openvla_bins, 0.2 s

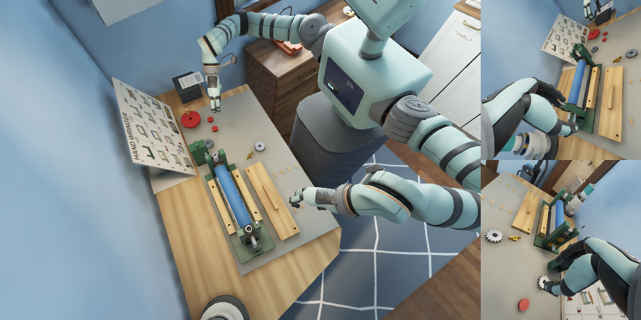R -84 -213 862, 6 45 89, -7 89 -45, 38, tips 12 14 105, 18 64 105, 3 65 105. L 171 111 561, 5 45 89, 96 22 -17, 41, tips 13 -12 105, 18 -66 106, 3 -65 105. Base. Camera 875, -6 -45 -89

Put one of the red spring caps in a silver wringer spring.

114 125 164 129 134 142 121 128 128 128 128 128 128 128 128 128 128 128 128 128 128 128 130 128 128 128 128 128 128 128 128 128 128 128 128
